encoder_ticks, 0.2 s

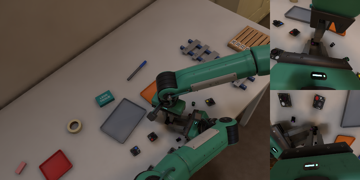R joints 95 18 -110 74 -80 73 -58, 684 -78 34, -1 1 -100, 93 38 0, 13. L joints 85 -8 -117 80 -147 95 123, 662 -84 16, 82 34 -46, 38 -93 0, 31. Torso joints 559. Camera 360 204 870, 51 -26 -82, -62 -77 -13
3130,2253,797,2892,1143,2882,1384,13,3020,1960,722,2962,381,3130,3452,31,559

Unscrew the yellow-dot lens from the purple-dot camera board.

3136,2252,788,2896,1149,2874,1652,28,3020,1960,722,2962,381,3130,3452,21,559
